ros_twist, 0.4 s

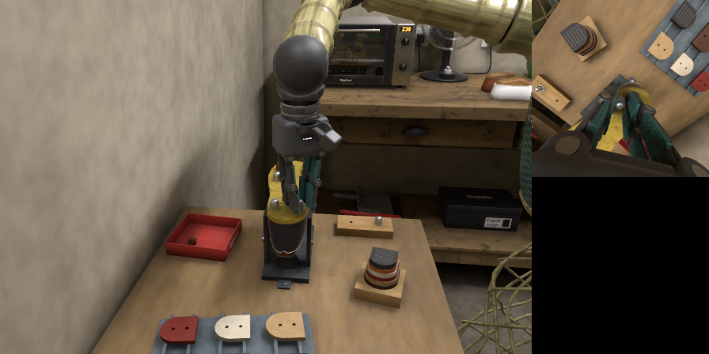R 627 221 173, 0 0 -100, 85 52 0, 19. Camera 547 927 535, 18 -89 -41, -98 -19 -2

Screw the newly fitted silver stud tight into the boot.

twist: {linear: {x: -0.001, y: 0.000, z: -0.002}, angular: {x: 0.00, y: 0.00, z: 1.17}}
gripper: {position: 0.025}
